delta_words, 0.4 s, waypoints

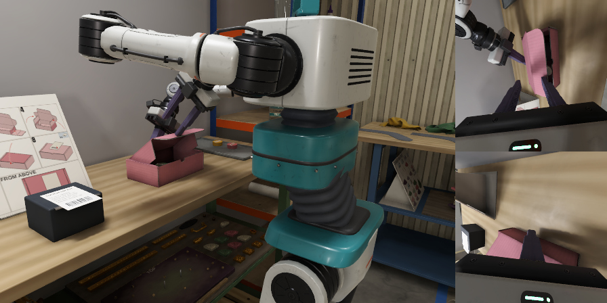R -266 321 1086, -32 82 -48, 45 57 69, 0. L -159 179 978, -55 75 37, 62 67 -41, 56. Base. Camera 361, 0 26 97, 100 -1 0

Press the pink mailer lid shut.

R right 0 L left 7 down 36 away 5 tipaway 0 open 1 B500500500
